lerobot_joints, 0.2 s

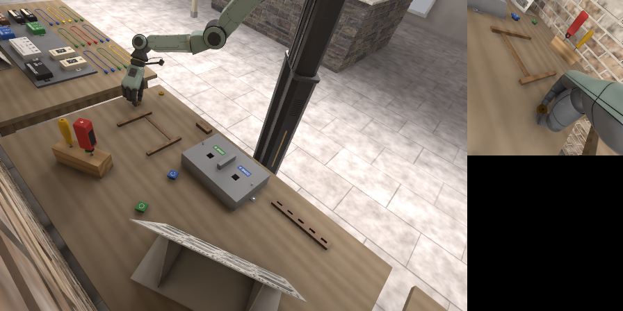R joints 6 26 52 38 -75 -91, 628 67 19, 1 0 -100, 25 97 0, 10, tips 20 35 148, 21 76 150, 8 52 89, -13 48 79. Torso joints 831. Base. Camera 321 1163 835, -14 -69 -71, -99 2 17
{"j1.pos": 6.0, "j2.pos": 25.8, "j3.pos": 52.2, "j4.pos": 37.9, "j5.pos": -74.9, "j6.pos": -90.6, "grip.pos": 8, "thumb_x.pos": 19.8, "thumb_y.pos": 35.2, "thumb_z.pos": 148.3, "index_x.pos": 20.8, "index_y.pos": 76.0, "index_z.pos": 150.0, "middle_x.pos": 7.7, "middle_y.pos": 52.2, "middle_z.pos": 88.7, "ring_x.pos": -13.4, "ring_y.pos": 48.3, "ring_z.pos": 78.9, "t1.pos": 831.3, "forward.pos": 0.0, "left.pos": 0.0, "turn_left.pos": 0.0}

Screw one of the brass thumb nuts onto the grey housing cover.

{"j1.pos": 6.0, "j2.pos": 25.8, "j3.pos": 52.1, "j4.pos": 37.8, "j5.pos": -74.8, "j6.pos": -90.6, "grip.pos": 0, "thumb_x.pos": 20.6, "thumb_y.pos": 47.3, "thumb_z.pos": 145.6, "index_x.pos": 22.0, "index_y.pos": 65.2, "index_z.pos": 147.5, "middle_x.pos": 7.7, "middle_y.pos": 52.0, "middle_z.pos": 85.2, "ring_x.pos": -13.4, "ring_y.pos": 48.3, "ring_z.pos": 75.2, "t1.pos": 831.3, "forward.pos": -0.1, "left.pos": 0.0, "turn_left.pos": 0.0}
